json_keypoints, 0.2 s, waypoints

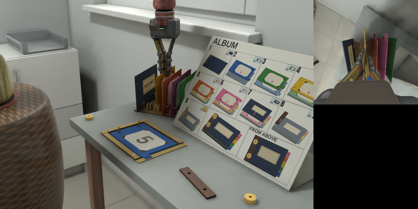R 643 52 125, 1 -3 -100, 45 -89 3, 1. Base. Camera -108 -814 452, 59 72 -37, 77 -63 0
{"arm": {"points": [641.2, 55.8, 245.4, 638.0, 61.7, 125.1, 647.2, 43.2, 125.8]}, "base": [0.0, 0.0, 0.000]}

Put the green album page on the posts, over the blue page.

{"arm": {"points": [643.8, 54.9, 245.6, 642.3, 61.6, 125.4, 648.3, 42.5, 125.9]}, "base": [-0.1, 0.0, 0.000]}
